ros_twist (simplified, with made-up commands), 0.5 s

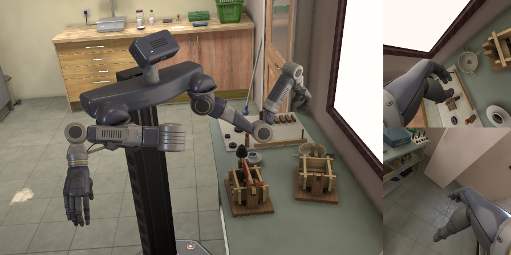R 322 -440 1150, 0 0 -100, 85 -53 0, 96, tips 15 -12 123, 21 106 124, 4 106 125, -13 107 122, -28 104 102. L 240 653 1099, -40 -7 -92, -36 -90 23, 18, tips 15 -30 124, 23 -63 125, 6 -63 125, -10 -40 66, -21 -39 60. Base. Camera 1273 -689 1908, -72 50 -48, 60 80 -7

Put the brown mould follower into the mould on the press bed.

right_twist: {linear: {x: 0.000, y: 0.000, z: 0.000}, angular: {x: 0.00, y: 0.00, z: 0.00}}
right_gripper: {position: 0.096}
right_thumb: {thumb_x: 0.000, thumb_y: 0.000, thumb_z: 0.000}
right_index: {index_x: 0.000, index_y: 0.000, index_z: 0.000}
right_middle: {middle_x: 0.000, middle_y: 0.000, middle_z: 0.000}
right_ring: {ring_x: 0.000, ring_y: 0.000, ring_z: 0.000}
right_little: {little_x: 0.000, little_y: 0.000, little_z: 0.000}
left_twist: {linear: {x: -0.137, y: 0.101, z: -0.143}, angular: {x: -0.01, y: -0.31, z: -0.51}}
left_gripper: {position: 0.018}
left_thumb: {thumb_x: 0.000, thumb_y: 0.000, thumb_z: 0.000}
left_index: {index_x: 0.000, index_y: 0.000, index_z: 0.000}
left_middle: {middle_x: 0.000, middle_y: 0.000, middle_z: 0.000}
left_ring: {ring_x: 0.000, ring_y: 0.000, ring_z: 0.000}
left_little: {little_x: 0.000, little_y: 0.000, little_z: 0.000}
cmd_vel: {linear: {x: 0.000, y: 0.000}, angular: {z: 0.000}}
